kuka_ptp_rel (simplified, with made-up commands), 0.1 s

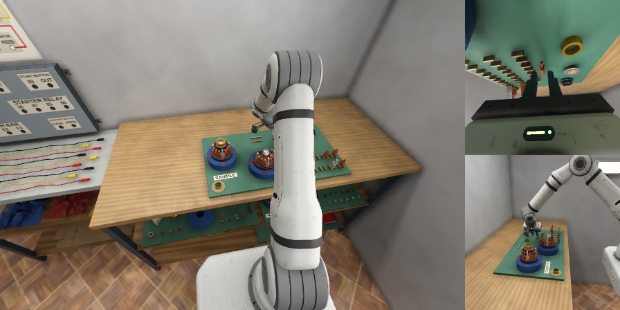R joints 9 42 98 -51 52 -57, 603 -224 64, -7 -61 -79, 100 -10 -1, 20. Torso joints 451. Base. Camera 1 137 680, 66 -11 -74, -17 -99 0

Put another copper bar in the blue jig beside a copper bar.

PTP_REL {A1 -0.03, A2 0.10, A3 0.07, A4 -0.09, A5 -0.09, A6 0.19}
